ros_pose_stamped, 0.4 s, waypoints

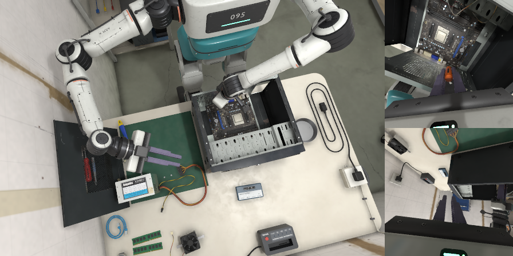R 531 -306 1019, 36 77 -53, -91 42 0, 16. L 301 -57 851, -17 0 -98, 54 -84 -9, 20. Base. Camera 609 -260 1802, -22 5 -97, 25 97 -1
right_pose: {position: {x: 0.5310, y: -0.3055, z: 1.0194}, orientation: {x: -0.470, y: 0.737, z: 0.262, w: 0.410}}
right_gripper: {position: 0.0157}
left_pose: {position: {x: 0.3006, y: -0.0567, z: 0.8508}, orientation: {x: -0.955, y: -0.283, z: 0.084, w: 0.024}}
left_gripper: {position: 0.0201}
base: {forward: 0.0000, left: 0.0000, turn_left: 0.000}

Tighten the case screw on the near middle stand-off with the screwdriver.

right_pose: {position: {x: 0.5312, y: -0.3052, z: 1.0196}, orientation: {x: -0.470, y: 0.737, z: 0.262, w: 0.410}}
left_pose: {position: {x: 0.3013, y: -0.0562, z: 0.8479}, orientation: {x: -0.955, y: -0.283, z: 0.084, w: 0.026}}
left_gripper: {position: 0.0000}
base: {forward: 0.0000, left: -0.0001, turn_left: 0.000}
